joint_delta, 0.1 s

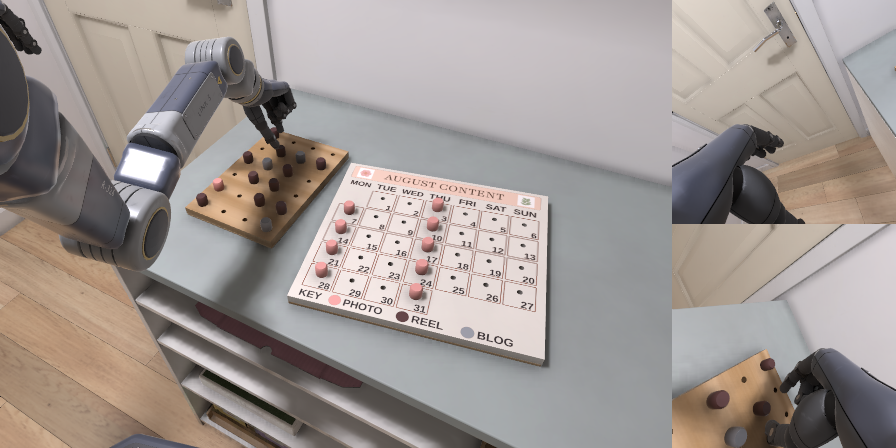R joints -18 36 20 61 -23 -55 -10, 650 -184 825, 4 -29 -96, 99 14 0, 21, tips 15 21 124, 15 72 126, 7 43 74, -10 40 66, -21 39 60. L joints 4 31 -2 108 2 -103 -1, 514 208 1006, 0 0 -100, -100 0 0, 96, tips 15 12 123, 21 -106 124, 4 -106 125, -13 -107 122, -28 -104 102. Torso joints 619. Base. Camera -80 -486 1353, 69 18 -70, 23 -97 -3

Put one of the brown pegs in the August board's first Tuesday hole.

R502496499485498518506495t500505500i500494500m500500500r500500500l501500500
